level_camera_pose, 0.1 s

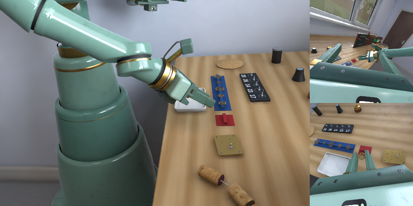R 92 335 608, 74 63 22, 29 -1 -96, 21. L 20 137 878, 49 -1 -87, -86 -15 -48, 110. Camera 401, -5 48 88, 100 10 0
R523584402574563522529499404021 L505534470549499413414485452110

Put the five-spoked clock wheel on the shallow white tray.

R520584413570564533543500410018
